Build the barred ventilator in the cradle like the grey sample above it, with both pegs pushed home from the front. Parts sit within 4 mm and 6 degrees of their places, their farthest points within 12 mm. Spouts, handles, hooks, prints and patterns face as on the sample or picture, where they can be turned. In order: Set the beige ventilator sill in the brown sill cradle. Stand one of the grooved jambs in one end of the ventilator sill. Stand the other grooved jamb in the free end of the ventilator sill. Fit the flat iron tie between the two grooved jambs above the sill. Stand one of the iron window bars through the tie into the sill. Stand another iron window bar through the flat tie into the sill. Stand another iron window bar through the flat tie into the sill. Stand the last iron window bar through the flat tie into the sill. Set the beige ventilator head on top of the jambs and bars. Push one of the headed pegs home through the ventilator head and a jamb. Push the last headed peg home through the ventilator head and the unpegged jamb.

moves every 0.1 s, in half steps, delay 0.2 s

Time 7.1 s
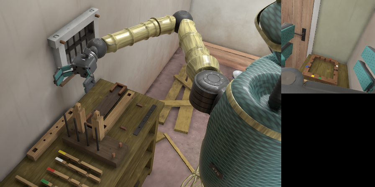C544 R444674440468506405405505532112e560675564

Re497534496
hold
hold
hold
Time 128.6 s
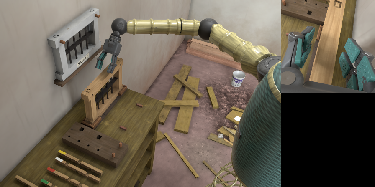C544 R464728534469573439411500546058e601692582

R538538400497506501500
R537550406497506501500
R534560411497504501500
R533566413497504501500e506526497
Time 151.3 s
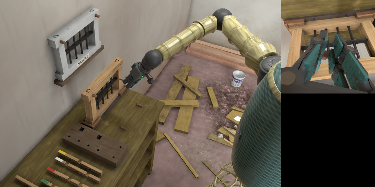C544 R496746527450584519434477429014e618681588

R511504560526480507500
R511502556524482506500
R510502549520484504500
R508502545518486505500
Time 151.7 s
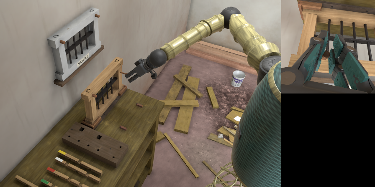C544 R499747541442577527447489416014e629679590

R509504543513490505500
R508502540510492503500
R506502535506496501500
R503502524
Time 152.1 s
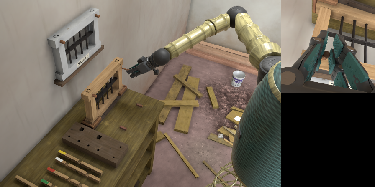C544 R500748551437571530455498410014e637677591

R501500512
R501498503
hold
hold
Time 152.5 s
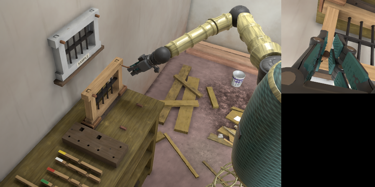C544 R501748556436571530456499410014e641677591

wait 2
R493498501
R485496503
R482496504e491508500
R484496505499500497500
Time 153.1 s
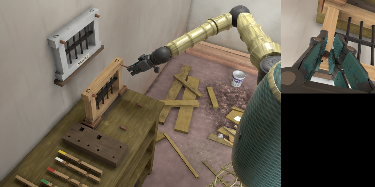C544 R500748556436571530456499410014e641677591

R487496507497498496500
R485494508497498494500
R485494508497500494500
R483494507498500492500
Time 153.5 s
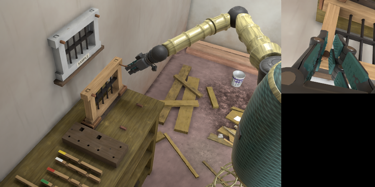C544 R497747558437572529457499410014e639677591

R485494508498498492500
R484494509497498494500
R478498511497498496500
R473502513499500497500
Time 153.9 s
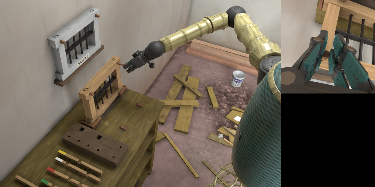C544 R494746559441576527458499409014e636677591

R470504513
R469506515
R469508515
R470508513
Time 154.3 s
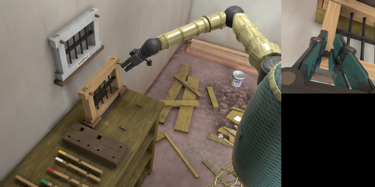C544 R491745561443578525458499409014e632677591

hold
hold
hold
R482506508
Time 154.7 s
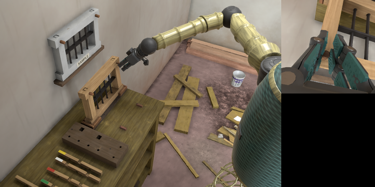C544 R487746563443578526458499409014e629678590

R474508511
R471510512
R473510513
R476510510
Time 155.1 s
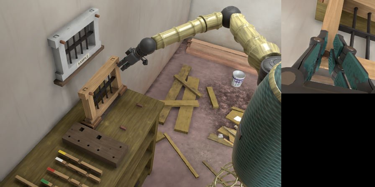C544 R485746564443578526458499409014e628678590

hold
hold
R495506502
R504504497501502503500
